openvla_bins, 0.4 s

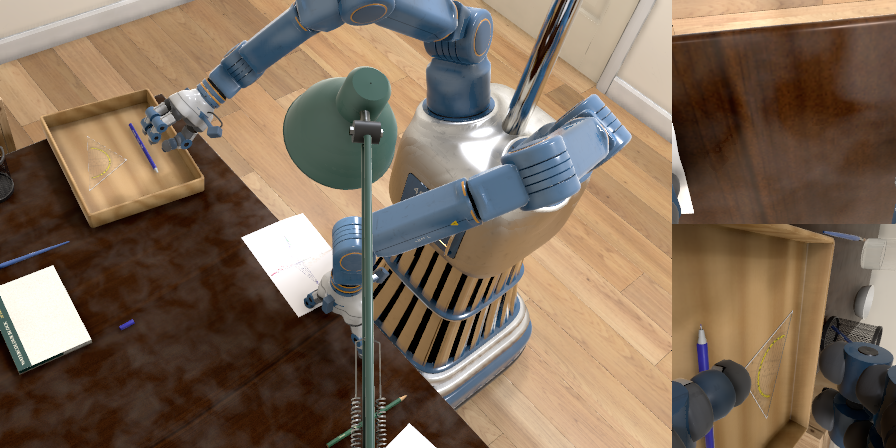R -347 -175 1488, -76 65 7, -36 -33 -87, 33, tips 0 -29 116, 15 27 118, -15 27 117. L 8 179 1355, -9 67 74, 61 62 -49, 115, tips 0 72 116, 16 -71 118, -15 -71 117. Camera 1175, 13 -63 -77

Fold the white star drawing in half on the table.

197 157 121 124 112 121 75 128 128 128 128 128 128 128 128 128 128 128 128 128 128 128 255 128 128 128 127 128 127 128 128 128
